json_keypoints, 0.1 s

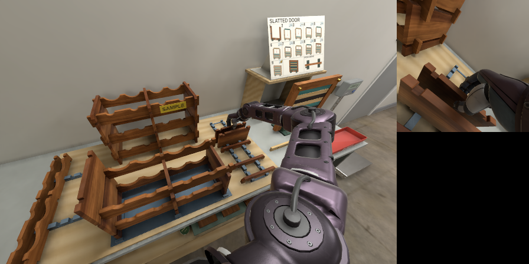R 444 -596 905, 0 0 -100, 94 -34 0, 16, tips 13 25 105, 20 53 105, 5 53 105, -8 34 56, -18 33 50. Base. Head -42 42. Camera 113 -60 1419, 55 -49 -67, -66 -75 0
{"arm": {"points": [443.3, -596.3, 1024.6, 427.1, -590.3, 904.6, 460.5, -602.5, 904.7], "thumb": [12.7, 25.2, 104.7], "index": [19.8, 53.2, 105.4], "middle": [4.9, 53.4, 105.4], "ring": [-8.3, 33.8, 55.6], "little": [-18.3, 33.0, 50.4]}, "base": [0.0, 0.0, 0.000], "head": [-0.727, 0.734]}

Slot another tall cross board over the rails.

{"arm": {"points": [443.2, -596.4, 1024.8, 430.4, -591.7, 904.7, 456.9, -601.4, 904.9], "thumb": [12.7, 31.2, 104.7], "index": [19.8, 48.2, 105.4], "middle": [4.9, 48.4, 105.4], "ring": [-8.4, 33.7, 55.3], "little": [-18.1, 33.0, 50.5]}, "base": [0.0, -0.1, 0.000]}
